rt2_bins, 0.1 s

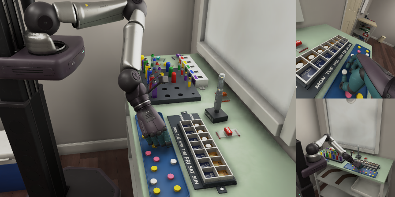R 497 -204 5, 34 8 -94, 37 -93 5, 13, tips 17 27 107, 18 67 108, 6 43 74, -10 40 66, -22 39 59. Base. Camera 494 -868 571, -7 86 -51, 100 8 -1

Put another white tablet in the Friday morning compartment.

0 128 128 128 128 128 128 219 128 128 128 128 128 128 128 128 128 128 128 128 128 128 128 128 128 128
